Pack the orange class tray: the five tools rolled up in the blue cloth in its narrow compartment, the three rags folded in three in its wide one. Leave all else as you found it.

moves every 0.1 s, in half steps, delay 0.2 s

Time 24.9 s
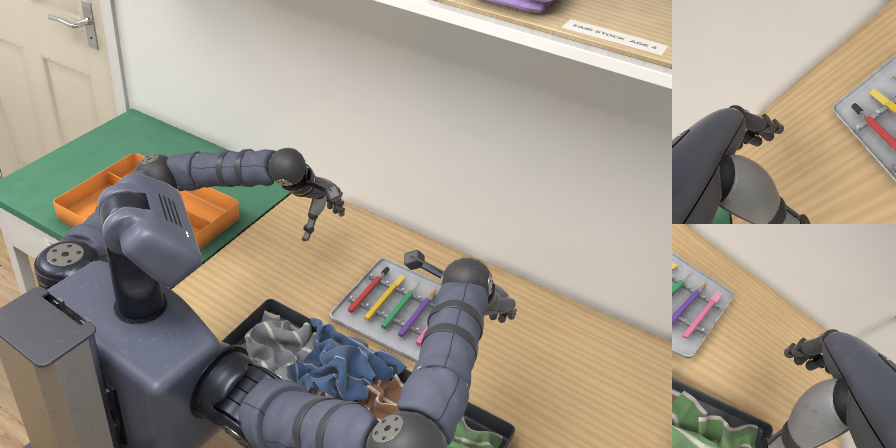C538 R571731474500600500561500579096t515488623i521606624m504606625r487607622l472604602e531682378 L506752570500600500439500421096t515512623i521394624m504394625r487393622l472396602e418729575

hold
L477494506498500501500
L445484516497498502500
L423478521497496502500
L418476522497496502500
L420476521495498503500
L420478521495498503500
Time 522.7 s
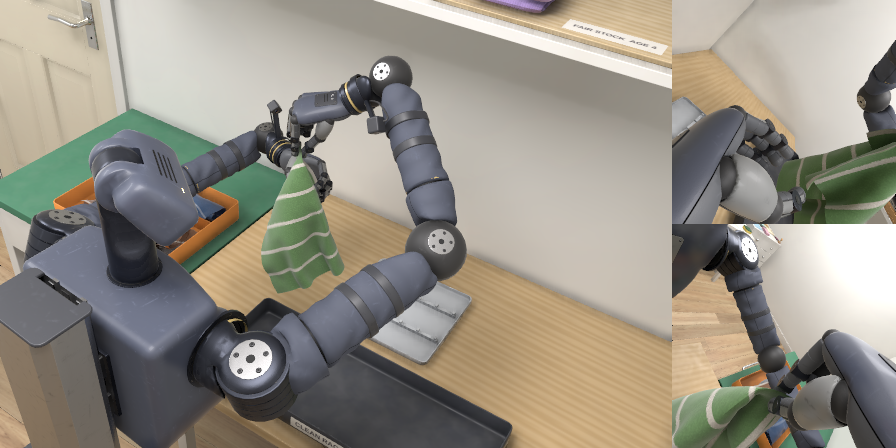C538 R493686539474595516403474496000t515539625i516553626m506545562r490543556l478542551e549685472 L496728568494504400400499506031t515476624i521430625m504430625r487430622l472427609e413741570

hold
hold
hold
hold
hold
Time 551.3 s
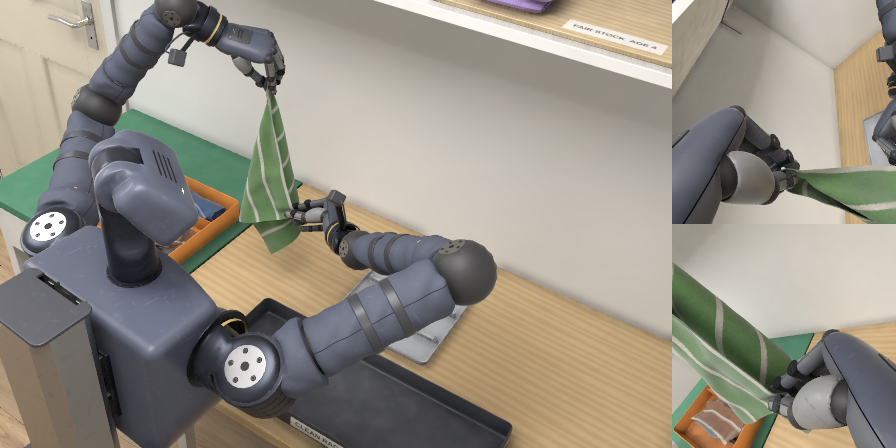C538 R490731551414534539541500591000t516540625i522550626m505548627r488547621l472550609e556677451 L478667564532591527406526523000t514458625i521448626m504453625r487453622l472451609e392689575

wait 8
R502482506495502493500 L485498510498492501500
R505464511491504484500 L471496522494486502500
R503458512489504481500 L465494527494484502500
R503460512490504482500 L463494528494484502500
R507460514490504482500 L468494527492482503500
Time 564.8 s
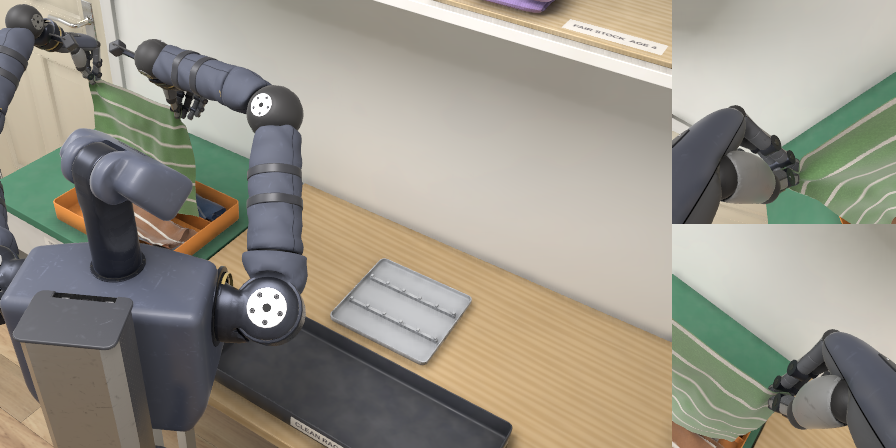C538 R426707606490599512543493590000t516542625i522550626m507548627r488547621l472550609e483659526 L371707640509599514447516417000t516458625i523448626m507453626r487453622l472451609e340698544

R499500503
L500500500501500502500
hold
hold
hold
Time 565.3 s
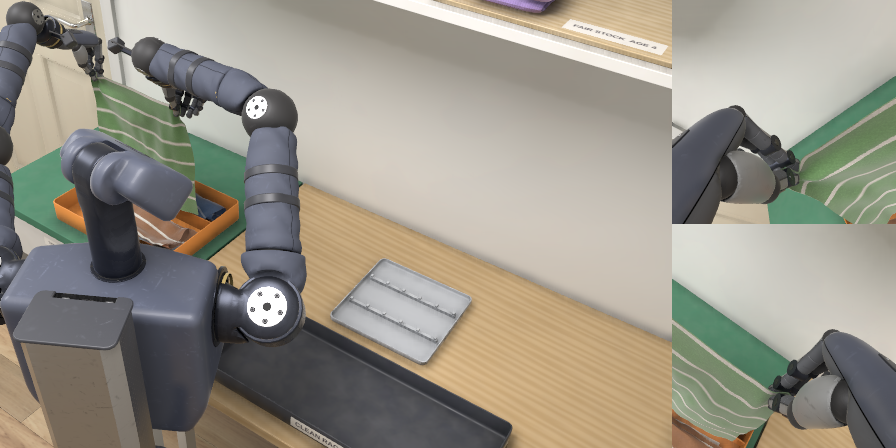C538 R425707608491599512545494589000t517542625i522550626m507548627r488547621l472550609e481662527 L371707643510598514444517419000t516458625i523448626m507453626r487453622l472451609e347695546

hold
hold
hold
hold
hold
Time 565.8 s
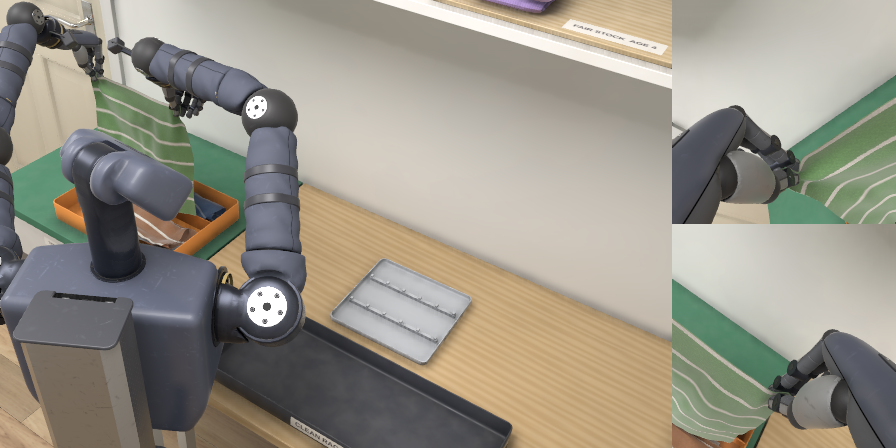C538 R425707608491599512545493589000t516542625i522550626m507548627r488547621l472550609e481662527 L371707643510598514444517419000t516458625i523448626m507453626r487453622l472451609e347695546

hold
hold
hold
hold
hold
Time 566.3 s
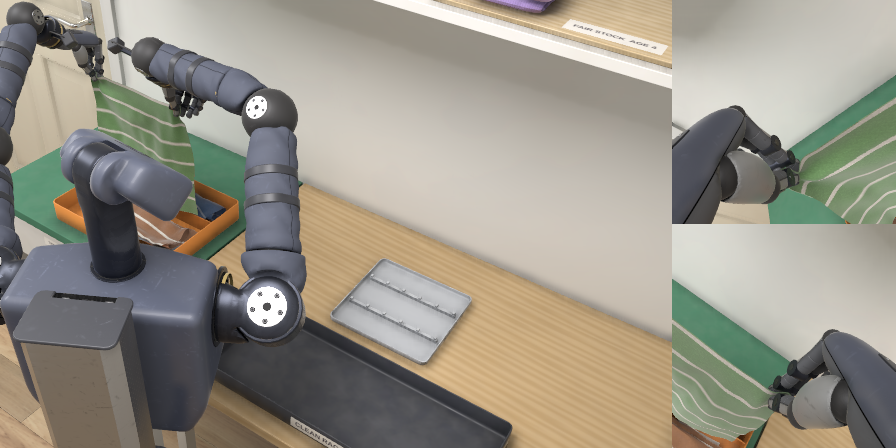C538 R425707608491599512545493589000t516542625i522550626m507548627r488547621l472550609e481662527 L371707643510598514444517419000t516458625i523448626m507453626r487453622l472451609e347695546

hold
hold
R499508498 L503508501
R499518498e508510509 L505518504
R500524500e511516512 L503524505
R500524500501502502500e511516512 L505524507
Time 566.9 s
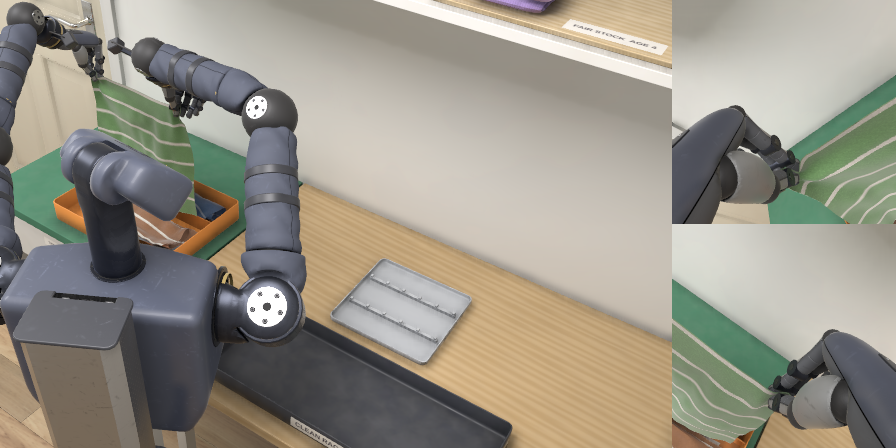C538 R425708608491599512545493589000t516542625i522550626m507548627r488547621l472550609e481662527 L372708643510598514444517419000t516458625i523448626m507453626r487453622l472451609e346696546

R501524497e510516510 L505524507
R501522497e510516510 L503520505
R499522498e508518512 L503520505
R499520498e507516510 L503522505
R499520498 L501522502
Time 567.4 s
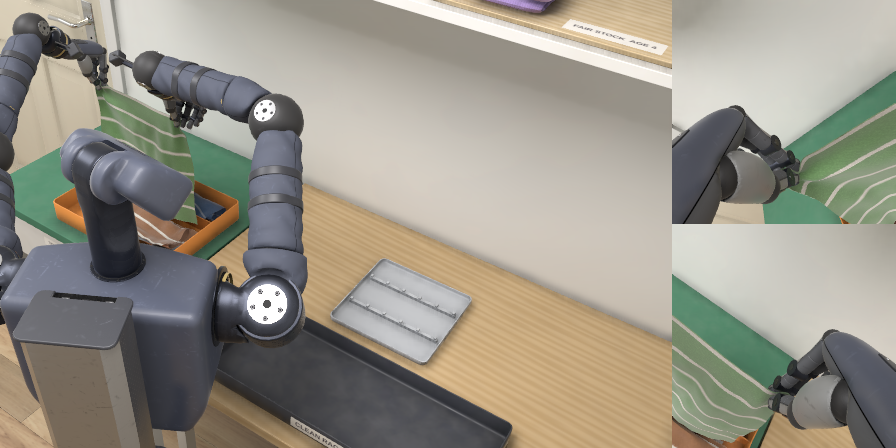C538 R425714607490599513546493588000t517542625i522550626m507548627r488547621l472550609e484666531 L373714645510598514444517419000t516458625i523448626m507453626r487453622l472451609e346699547

R498518497 L498518497
R498516494 L495516493
R497514492 L495514493
R499510496 L498508497
hold
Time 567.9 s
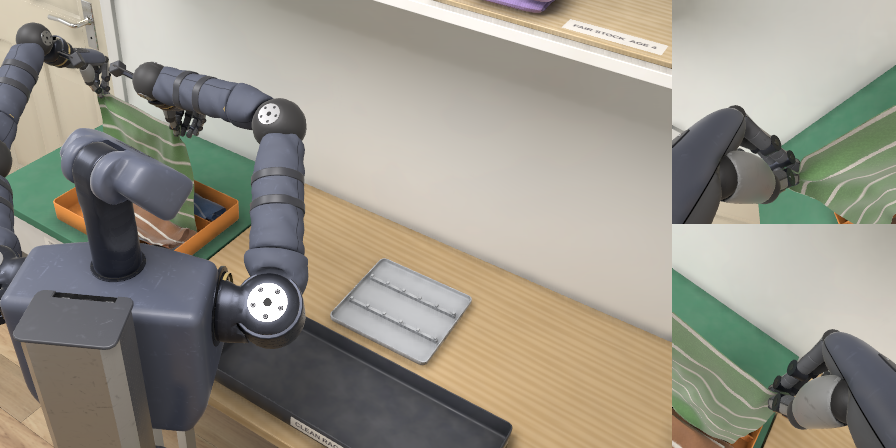C538 R424720607490599513546493589000t517542625i522550626m507548627r488547621l472550609e485669532 L373720645510598514444517419000t516458625i523448626m507453626r487453622l472451609e344703547

hold
hold
R500498500
hold
hold
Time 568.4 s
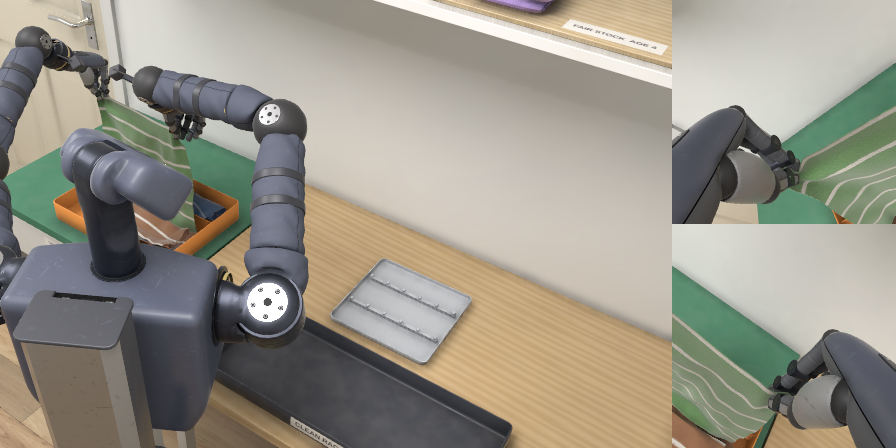C538 R424721606490599513546493589000t517542625i522550626m507548627r488547621l472550609e485669533 L372721645510598514444517419000t516458625i523448626m507453626r487453622l472451609e343705546

hold
hold
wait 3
R494502492 L494502492
R490504482 L488502482
R486502480 L484504477
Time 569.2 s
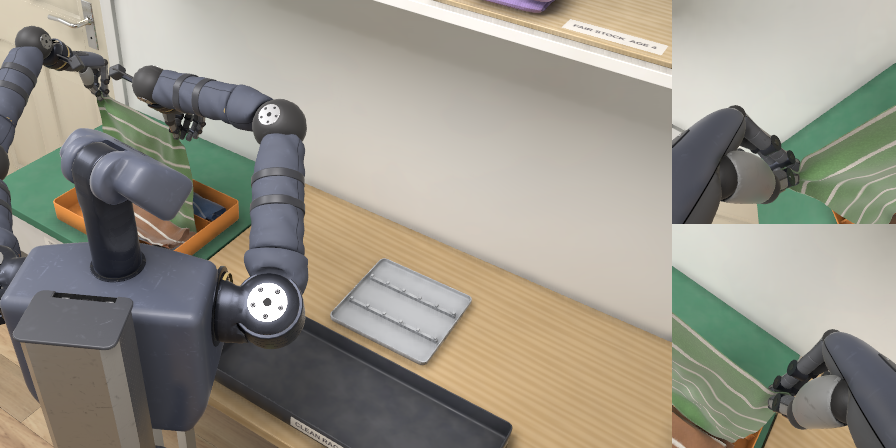C538 R424721606490599513546493589000t517542625i522550626m507548627r488547621l472550609e485669533 L372721645510598514444517419000t516458625i523448626m507453626r487453622l472451609e343705546

R486502480 L485502479
R486504480 L486504480498500501500
R489504481 L488504479
R489502481e501508504 L487504477498500501500
R486502480e502512506 L485504479
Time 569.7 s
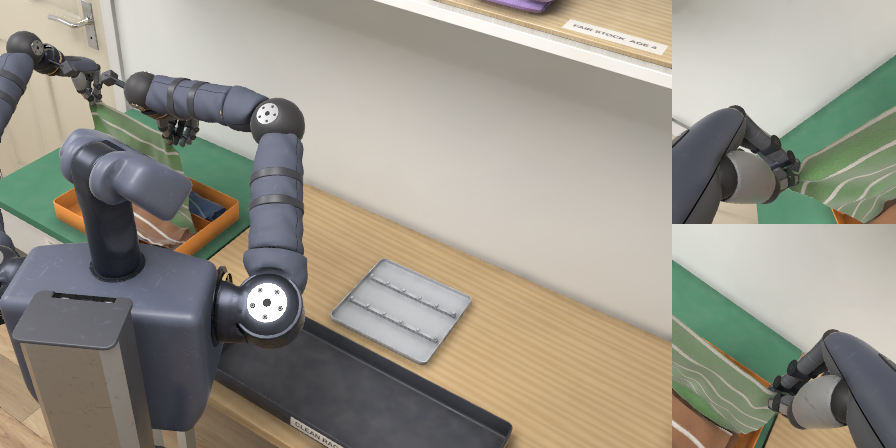C538 R421722602490599513546493588000t517542625i522550626m507548627r488547621l472550609e484669532 L369722640509599514444517419000t516458625i523448626m507453626r487453622l472451609e335708543

R488510482e500514507 L486510480
R490516482e500512507 L489514481
R491518484502500499500e501516509 L489518483
R491518484e500518510 L489518483
R489520483e498518508 L489516483
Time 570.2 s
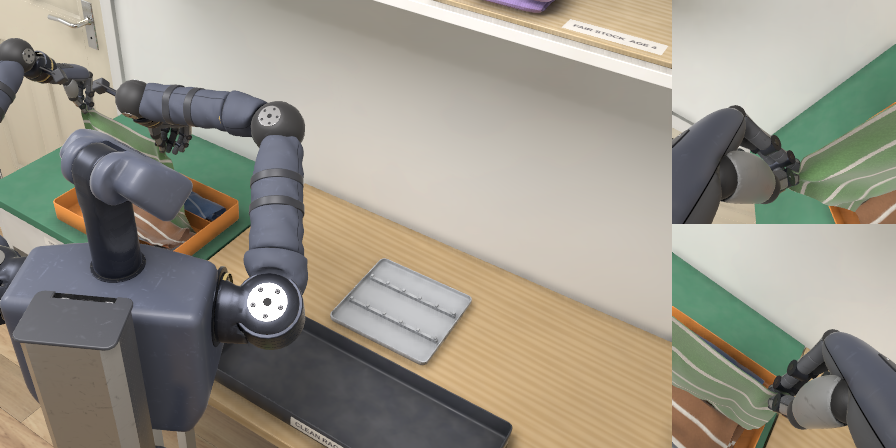C538 R418724597490599513546493588000t517542625i522550626m507548627r488547621l472550609e484671533 L365724634509599513444516418000t516458625i523448626m507453626r487453622l472451609e328712539

R489518483e497514507 L489516483
R489518483e498518508 L490518482
R489516483502500499500e497520509 L489518481
R490518482e496518508 L489518483
R490518482e497518507 L489518483
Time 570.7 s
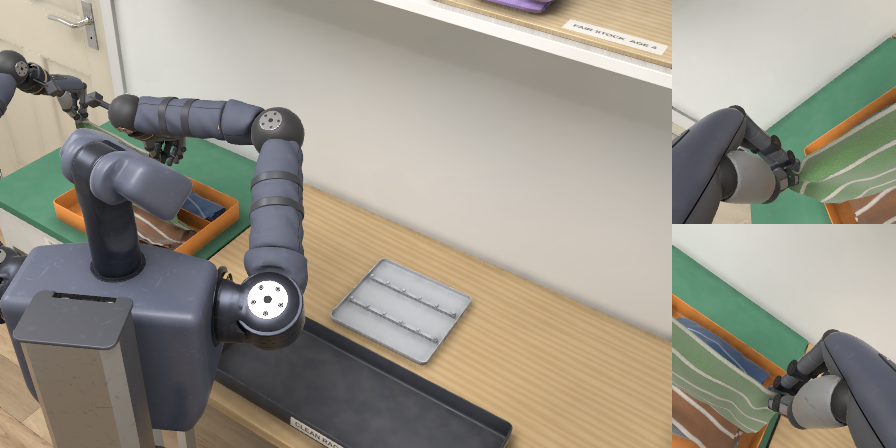C538 R415729592491599514546492588000t516542625i522550626m507548627r488547621l472550609e484676536 L362729629509599514444516418000t516458625i523448626m507453626r487453622l472451609e322715534

R489518483e496520508 L490518482
R490518485e496520508 L488516482
R490516485502500499500e496520508 L488518482
R490518482e496522508 L489518483
R489518483e495520506 L490518482
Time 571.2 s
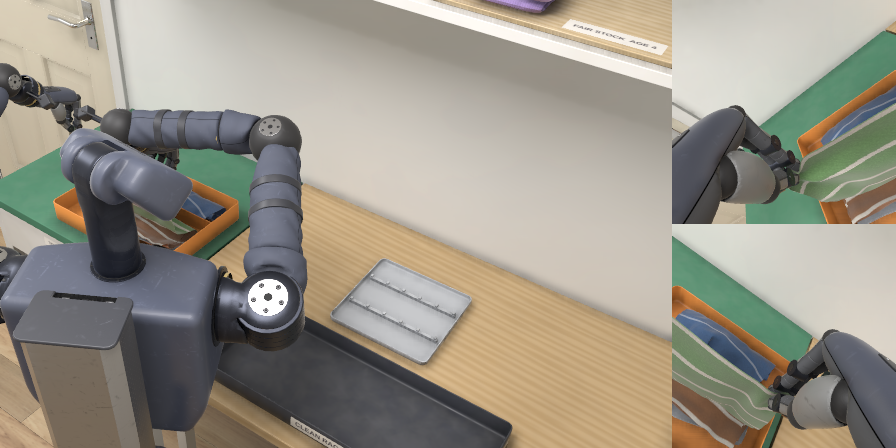C538 R412734588492599514546491588000t516542625i522550626m507548627r488547621l472550609e483681538 L359734625509599514444516419000t516458625i523448626m507453626r487453622l472451609e317719530

R490518485e495522506 L489516483
R489516483502500499500e492520506 L489518483
R491518484e495524506 L490518485
R499514498e502524506 L501514497
R510512515e512524507 L508510512
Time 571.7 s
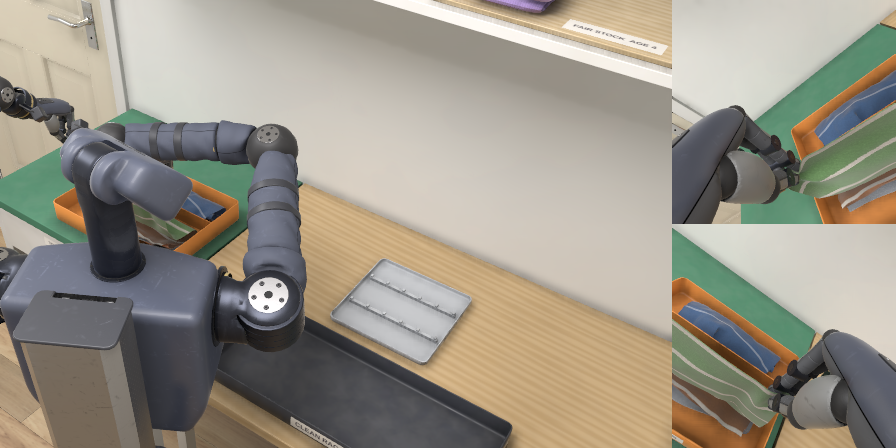C538 R409739584492599515546490588000t516542625i522550626m507548627r488547621l472550609e481687540 L356739620509599513444516418000t516458625i523448626m507453626r487453622l472451609e312721524

R517510522 L514510520
R517512522 L515512521498500501500
R514510520 L515510519
R512510518e512518504 L511510517
R512514518e512532507 L511514517
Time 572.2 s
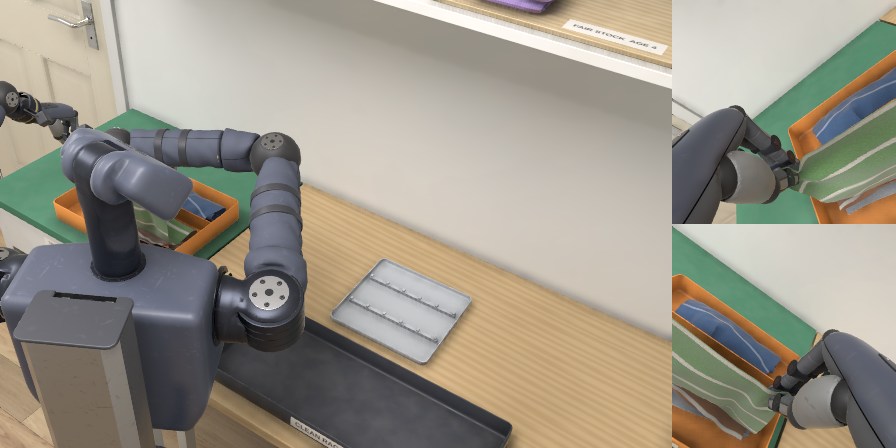C538 R411742587492599515546490588000t516542625i522550626m507548627r488547621l472550609e483692541 L358743623509599513444515419000t516458625i523448626m507453626r487453622l472451609e315722526

R512518518e509532506 L512518518
R512520518e511516502 L512520518
R512520518503500501500e508510502 L511520517
R511520517 L511520517
R513520515 L511520517
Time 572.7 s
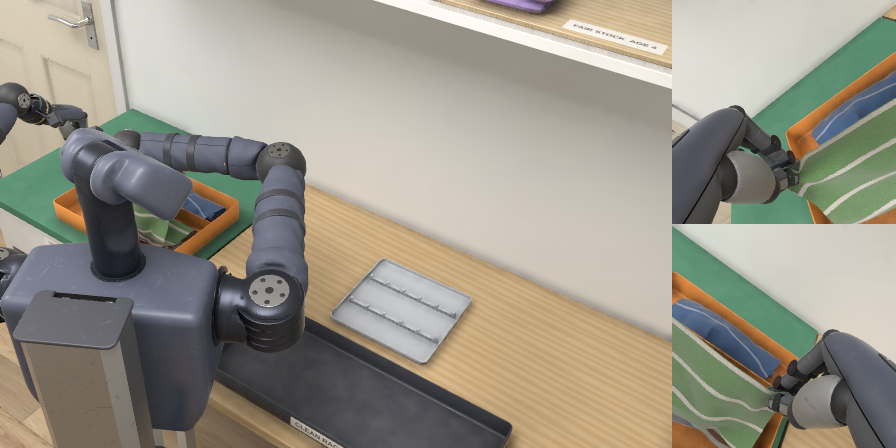C538 R414747592492599515546490588000t516542625i522550626m507548627r488547621l472550609e485698542 L361747628509599512444515418000t516458625i523448626m507453626r487453622l472451609e319723530

R512518518502500499500 L511518517502500499500
R511520517 L511518517
R510520515 L511520517
R511518517 L511520517
R512518518 L511520517
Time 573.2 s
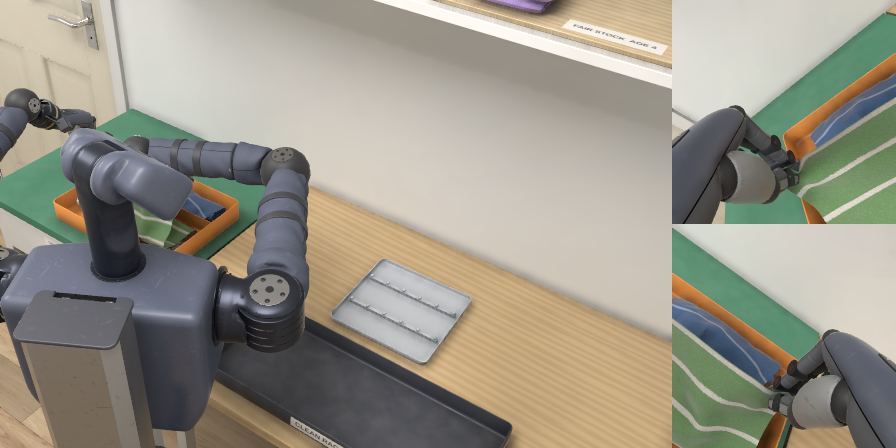C538 R418752597493598517545488588000t516542625i522550626m507548627r488547621l472550609e487701543 L364752632509599513444516419000t516458625i523448626m507453626r487453622l472451609e323726533

R514520517502500499500 L511520517
R513520515 L511520517502500499500
R511520517 L511520517
R511520517503502501500 L511518517
R512520518 L511518517
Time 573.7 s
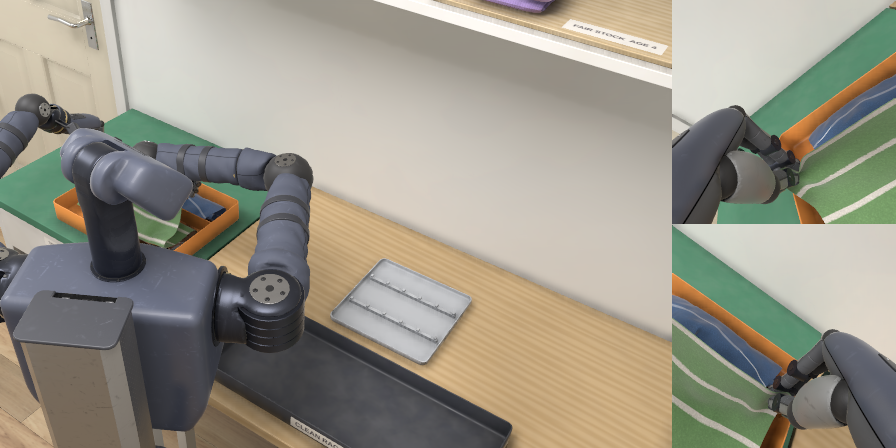C538 R421758601494598517545487588000t516542625i522550626m507548627r488547621l472550609e489704543 L367758637510599513444516419000t516458625i523448626m507453626r487453622l472451609e328727537

R512520518 L511518517
R510518515 L511518517503500501500
R506510508 L507510510
hold
hold
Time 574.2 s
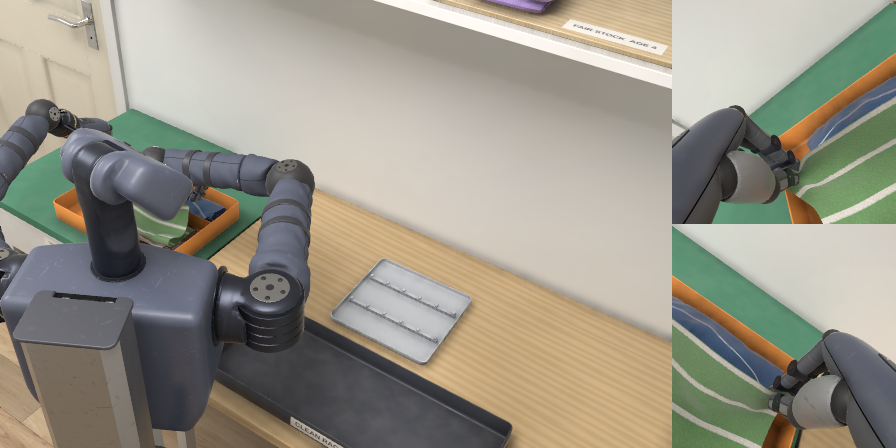C538 R424763606494598518546487588000t516542625i522550626m507548627r488547621l472550609e489708543 L370763642510598514444517419000t516458625i523448626m507453626r487453622l472451609e334729540

hold
R500500500 L500500500
hold
R504500502 L502500503
R508500509 L507500510498500501500
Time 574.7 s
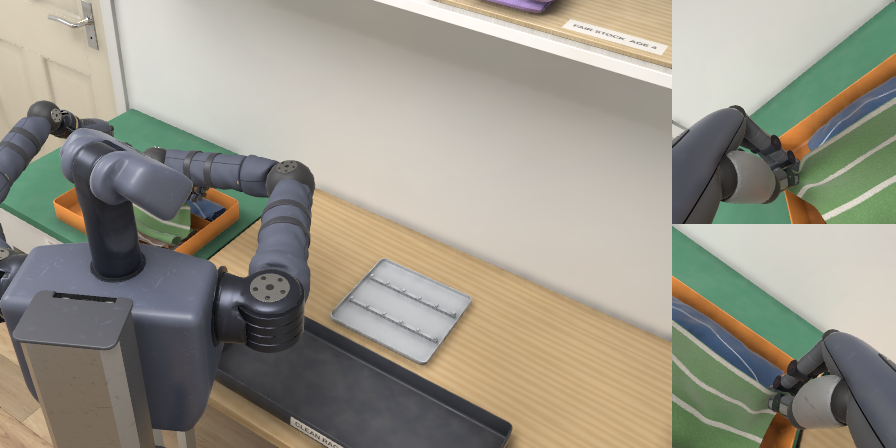C538 R424764607494598519546486588000t516542625i522550626m507548627r488547621l472550609e489708543 L370763642510598515444518419000t516458625i523448626m507453626r487453622l472451609e334729540

R510502515e500494500 L512502514
R511504517498500501500 L513504515498500501500e523488516
R511502517 L510504515498500501500
R510500515498500501500 L509500516
R512502514498500501500 L510502515498500501500
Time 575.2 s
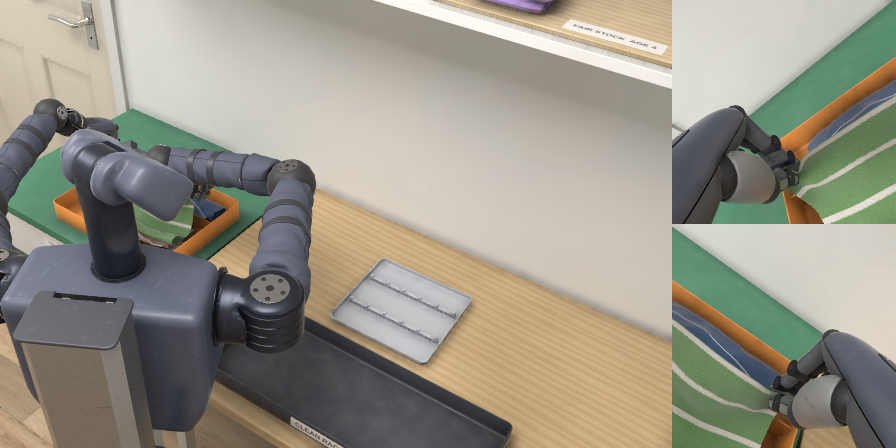C538 R426764610493598518546487588000t516542625i522550626m507548627r488547621l472550609e490708543 L372764645509599513444516418000t516458625i523448626m507453626r487453622l472451609e338728542

R511502517 L511500517
R511502517498500501500 L511502517499500503500
R510502515 L511504517
R508502512498500501500 L508500512498500501500
L503500505
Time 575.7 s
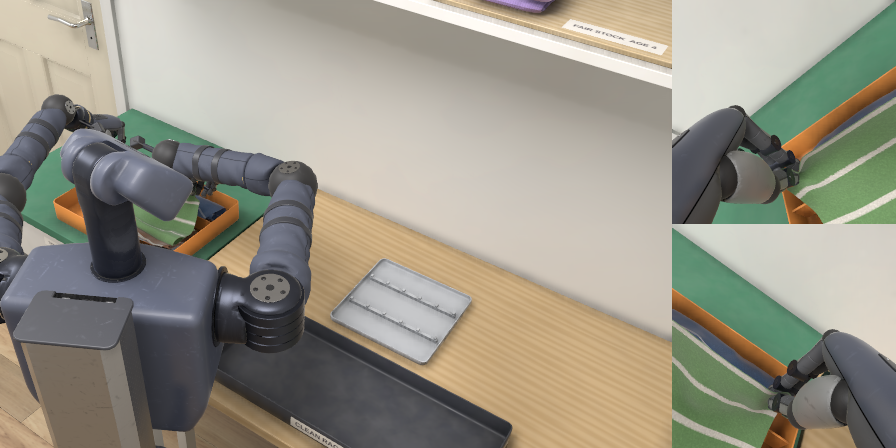C538 R429765614492598516546489588000t516542625i522550626m507548627r488547621l472550609e491708543 L375765649508599512444514418000t516458625i523448626m507453626r487453622l472451609e347725547

hold
hold
hold
hold
hold
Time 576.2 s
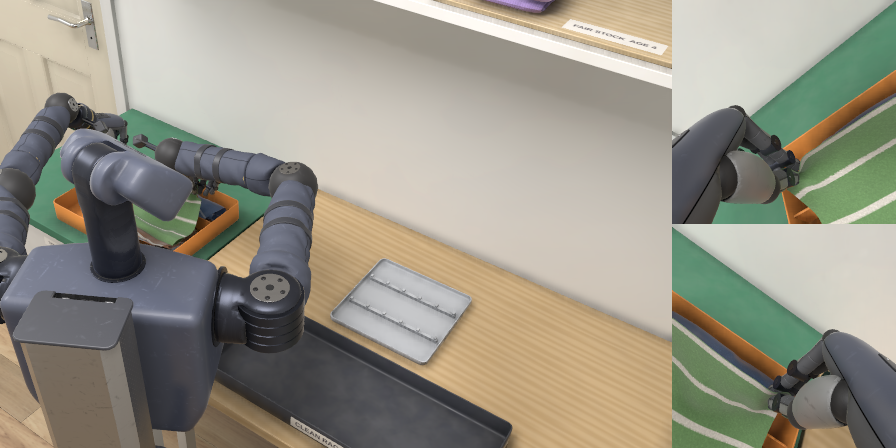C538 R430765615492598516546490588000t516542625i522550626m507548627r488547621l472550609e491709543 L376765651508599511444514418000t516458625i523448626m507453626r487453622l472451609e351723548

R497502492 L494502492
R491504484 L490504485
R486504480 L486504480
R486502480 L488504479
R488502479503500498500 L488502479503500498500
R487500477508500497500 L487502477507500495500
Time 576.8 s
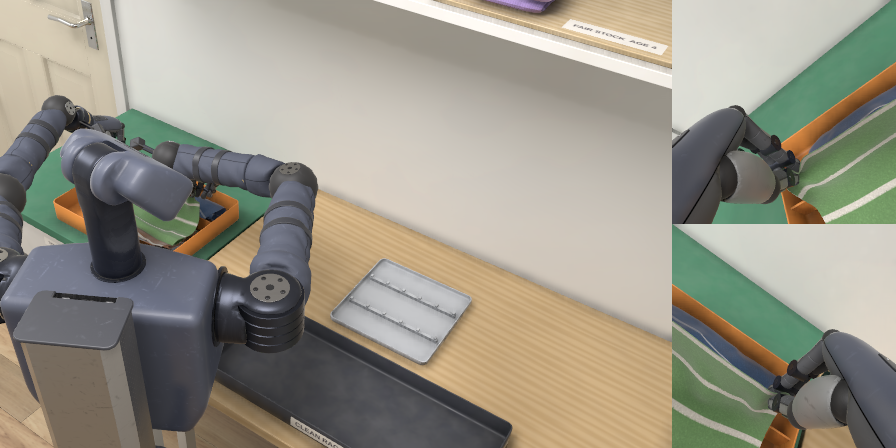C538 R428766612492598516546490588000t516542625i522550626m507548627r488547621l472550609e491709543 L374766648508599511444514418000t516458625i523448626m507453626r487453622l472451609e346725546

R484500477509500496500 L485500479508500494500
R485500479508500494500 L485500479508502494500
R488504482508500494500 L486504480510502493500
R489508483511500495500 L489510483510500493500
R490512485513500494500e484502501 L490512485512500492500
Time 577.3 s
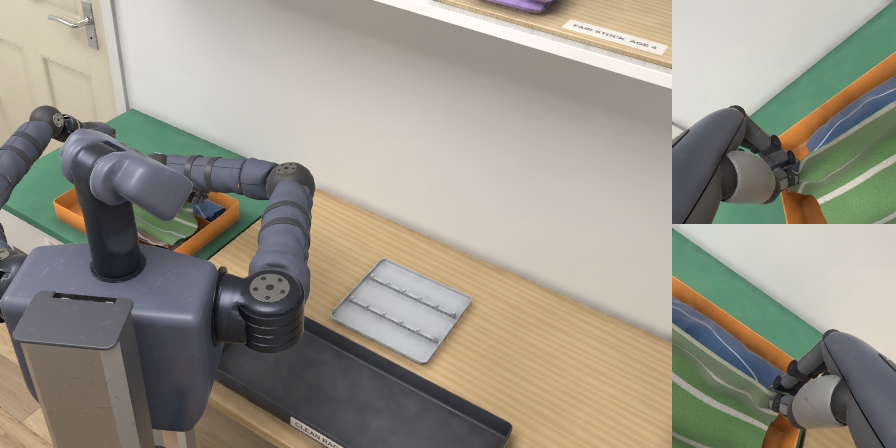C538 R424766607495598521545483588000t516541625i522550626m507548627r488547621l472550609e489709543 L371766642511598517445520419000t516458625i523448626m507453626r487453622l472451609e334731539

R491512484513500494500e484502501 L491510487512500492500
R491512484513500494500e484508501 L490510485510500490500
R491512484512500492500 L490512485510500490500
R491512487513500494500e487522499 L490512485512500492500e476516473
R491512487511500495500e492528498 L490510485512500492500
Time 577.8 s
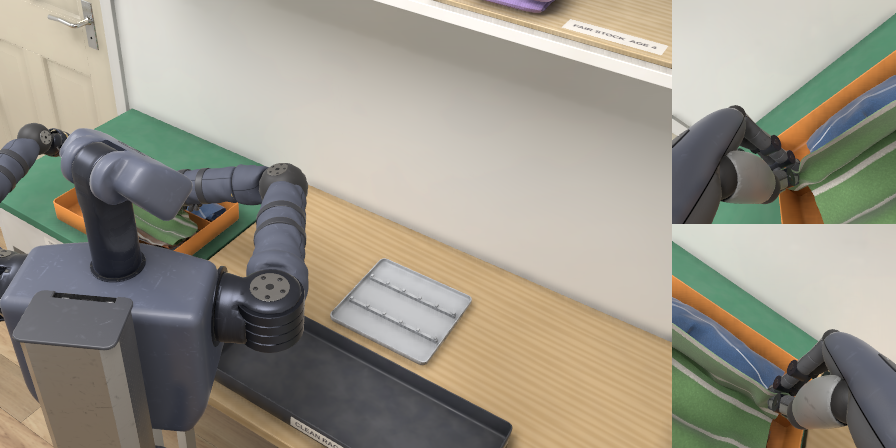C538 R422769603501595532544471585000t516541625i522550626m507548627r488547621l472550609e486710543 L368769639518595527447533422000t516458625i523448626m507453625r487453622l472451609e326737532

R491514484509500496500e487528499 L491514484510500493500
R491514484509500496500e487524499 L493516486508500494500
R490514485508500494500e491530497 L491516487507500495500
R490514485508500494500e488528496 L490514485507500495500
R490514485509500496500e488526496 L490514485508500494500
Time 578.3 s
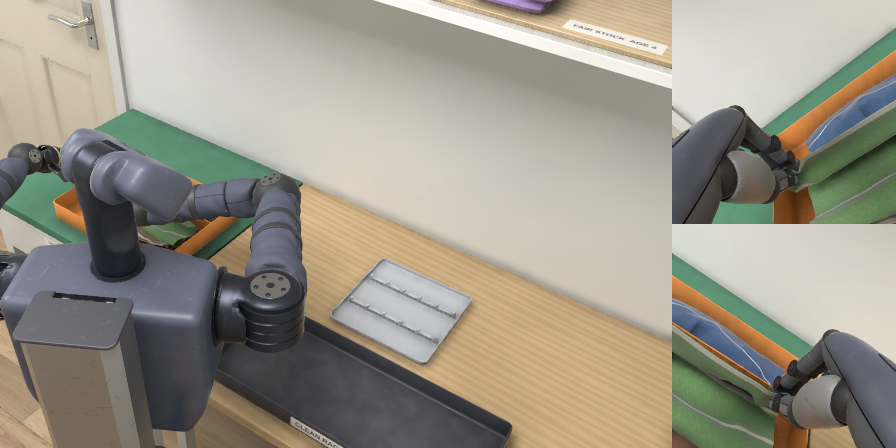C538 R420772599505591542542460581000t516541625i522550625m507548627r488547621l472550609e483716543 L366772635524590536449543426000t516458625i523448626m507453625r487453622l472451609e320742525

R491514484509500496500e488526496 L491514484508502494500
R493514486509500496500e489528495 L490514485508500494500
R491516487508500497500e487526495 L491514487507500495500
R491512487e489524495 L491510487
R491506487502500499500e497520495 L491506487502500499500
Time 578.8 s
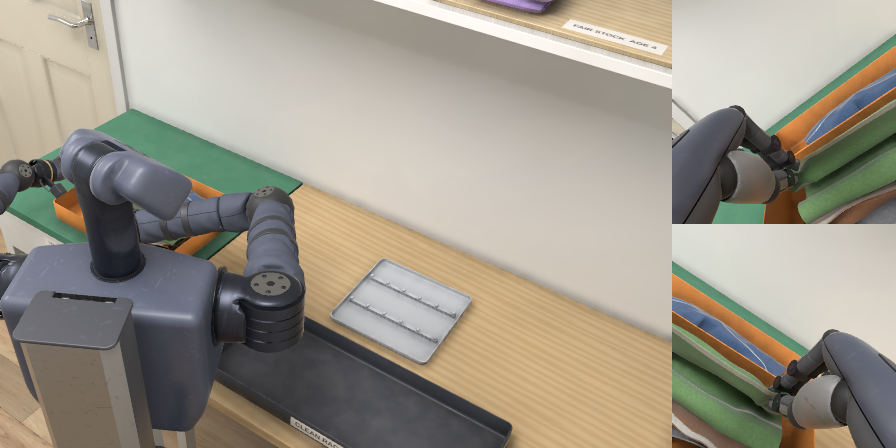C538 R417776596509587549540452578000t516541625i522550625m507548627r488547621l472550609e480724542 L363776631529586542451551429000t516458625i523448626m507453625r487453622l472451609e317746518

R494504487e497520495 L492504488
R494504487e497518495 L494504487
hold
hold
L500500500
